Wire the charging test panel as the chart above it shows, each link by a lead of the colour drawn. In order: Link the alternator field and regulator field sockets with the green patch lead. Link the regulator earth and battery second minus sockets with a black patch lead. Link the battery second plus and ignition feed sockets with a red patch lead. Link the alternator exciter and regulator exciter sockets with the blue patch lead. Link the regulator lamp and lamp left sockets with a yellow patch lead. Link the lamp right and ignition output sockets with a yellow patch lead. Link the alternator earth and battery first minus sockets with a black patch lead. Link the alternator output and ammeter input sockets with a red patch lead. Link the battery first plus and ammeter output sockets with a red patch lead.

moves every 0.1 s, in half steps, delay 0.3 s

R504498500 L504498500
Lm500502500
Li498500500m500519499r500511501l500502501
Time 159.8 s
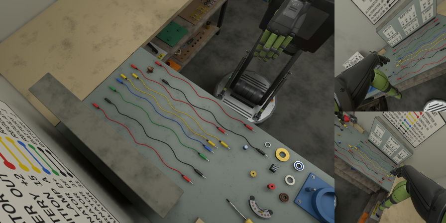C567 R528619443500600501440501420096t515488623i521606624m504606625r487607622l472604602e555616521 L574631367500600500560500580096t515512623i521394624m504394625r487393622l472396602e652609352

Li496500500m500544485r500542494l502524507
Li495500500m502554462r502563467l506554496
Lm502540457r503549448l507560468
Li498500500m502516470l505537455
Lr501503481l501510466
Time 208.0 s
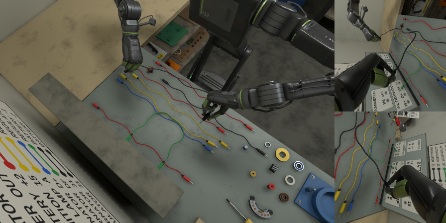C567 R452680377452586481547507412000t515536625i516558626m507544564r490543557l478542552e433628477 L525668320452578459566500425000t516464624i516442626m507456565r490458558l478459553e637631337

R488560423490474507500 L413496508t501487496i502513496m500499498r499499498e415482482
R490568427492474506500 L420502506t501486495i502514495e421486488
R488574431494476504500 L426514500t501485495i502516495
R481572435496480502500 L434524493i503516494l500500499
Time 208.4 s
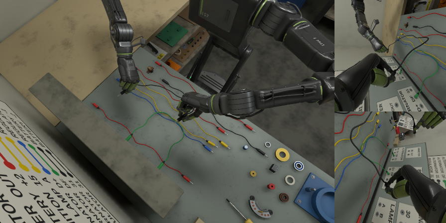C567 R448689357453580463563501422000t515536625i516558626m507545563r490543556l478542551e433633465 L504665318448577464558501418000t515464625i516442626m507456565r490458558l478459552e616624330

R475560443498488500500 L443528481
R472546453498494500500 L455528472m500500499
R476530467 L469524472t501486495i502515495r500499499
R483516481 L481516479t501490497i501510497
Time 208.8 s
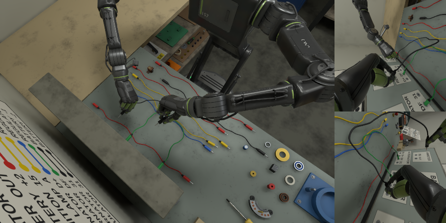C567 R444704341458578454575500433000t515536625i516558626m507545563r490543556l478542551e435641451 L488669317448577463558500419000t515464624i516442626m507455563r490457557l478458551e599623327

R490506491t501512496i501488496 L493508488t501493498i501508498m500500501r501500500l501500501
R496502498t501508498i501492498 L498502496t501492498m500501502r500501501
R500500500t501507498i501493498m500499501r500500501l501500501 Lr500501502l501500502
Rt501508498
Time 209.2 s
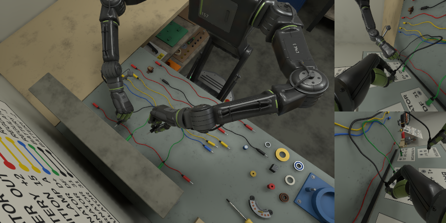C567 R439711334459578453576500435000t515536625i516558626m507545563r490543556l478542551e438650444 L481674310448577463558500419001t515464624i516442627m507455563r490457556l478458551e590628326

Ri501492497m499499502r500499502l501499502
hold
hold
hold
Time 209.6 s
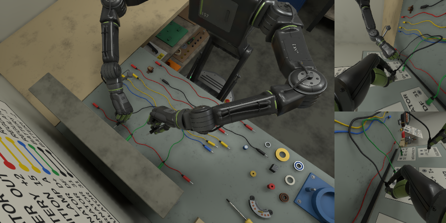C567 R438711334459578452576500435001t515536625i516558626m507544564r490543557l479542552e439652443 L481674310448577463558500419000t515464625i516442627m507456564r490458558l478459553e590629326

R498496500502496500500
R494494498502492498500
R494496496
R494498496
